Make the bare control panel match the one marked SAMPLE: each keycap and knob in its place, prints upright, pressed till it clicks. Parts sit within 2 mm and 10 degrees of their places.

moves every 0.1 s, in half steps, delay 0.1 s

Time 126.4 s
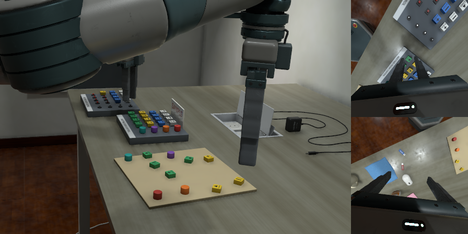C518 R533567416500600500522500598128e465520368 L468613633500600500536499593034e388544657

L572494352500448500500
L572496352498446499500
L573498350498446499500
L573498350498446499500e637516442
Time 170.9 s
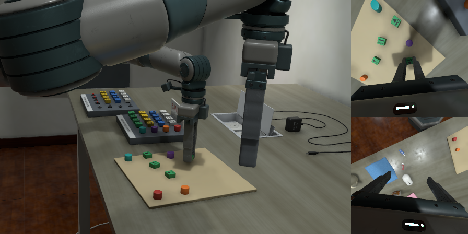C518 R533567416500600500522500598128e465520368 L516629551500600500533500595021e457559614

L452434572500490500500e454462566
L436440600500486500500
L424448620499484502500
L416458630499484502500
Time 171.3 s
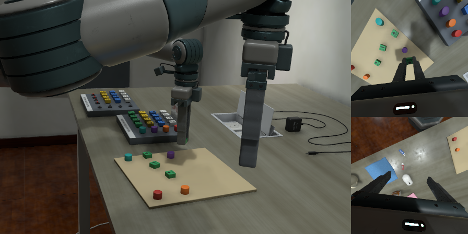C518 R533567416500600500522500598128e465520368 L509619564501600500527499596021e447553627

L412466636500484503500
L411472638500484503500
L409476637500484503500
L409480637502484501500e371476574
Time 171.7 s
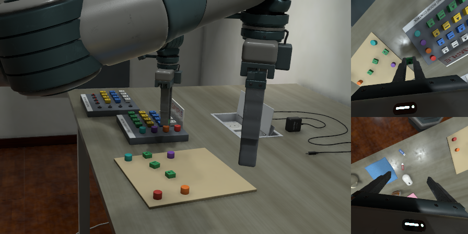C518 R533567416500600500522500598128e465520368 L494613586500600500517500598021e426550643

L411484638500484500500e368476564
L409486639500484500500e364476556
L408488638500484500500e367478546
L408490638502484501500e368478537
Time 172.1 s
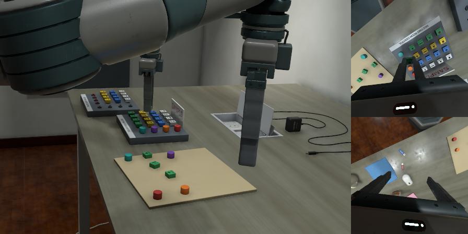C518 R533567416500600500522500598128e465520368 L479611610500600500508500600021e402546654

L411492638502484501500
L411494638502484501500
L408496638500484500500
L408496638500484500500
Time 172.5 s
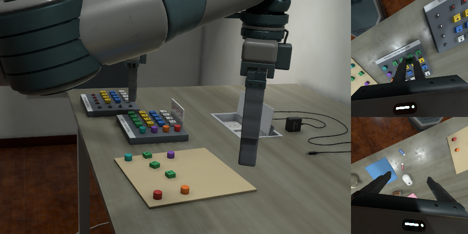C518 R533567416500600500522500598128e465520368 L464610633500600500499500600021e380542658

L409498639500484500500
L409500637502484501500
L409502637503484500500
L409504637503482500500
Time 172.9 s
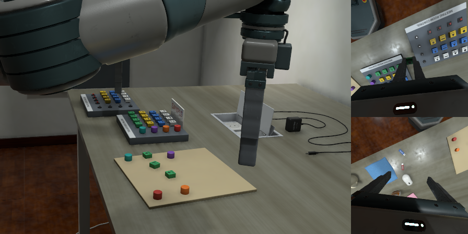C518 R533567416500600500522500598128e465520368 L449610656500600499490501599021e362538658

L408506638503482500500e436490492
L411508638502484501500
L411512633502484501500
L416516627503484500500
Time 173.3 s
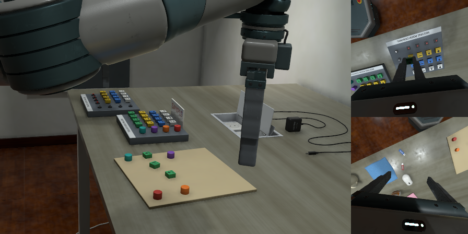C518 R533567416500600500522500598128e465520368 L435612680500600499480501598021e352536656

L425522611503486500500
L435526594503488500500
L458532563503490500500
L478534533
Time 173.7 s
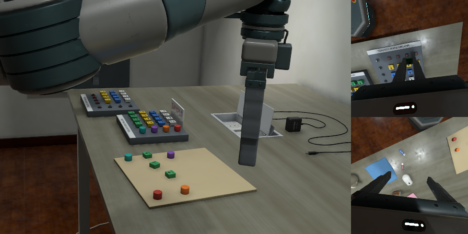C518 R533567416500600500522500598128e465520368 L422616698500600499472501596021e350535656

L492526511502496501500
L496516502
L498506499
hold
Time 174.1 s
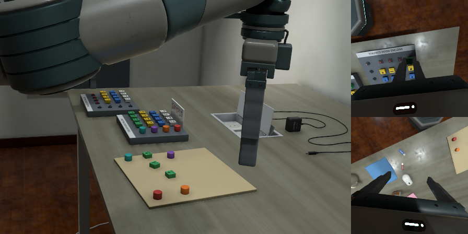C518 R533567416500600500522500598128e465520368 L421620701500600500470500595021e351536656

hold
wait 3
L498496496
L499496494
hold
